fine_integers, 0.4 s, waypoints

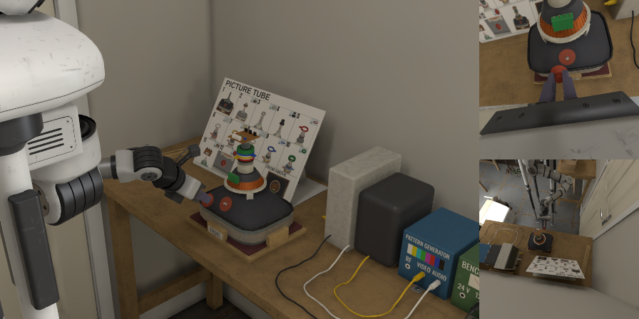R 671 180 895, 72 6 -69, 9 -100 0, 14. Base. Camera -109 -844 1635, 59 67 -44, 75 -66 0
67129,18002,89525,-28552,-1279,-12200,1415,0,0,0

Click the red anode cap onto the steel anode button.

67930,16492,89125,-28260,-67,-13641,0,-56,-65,-4
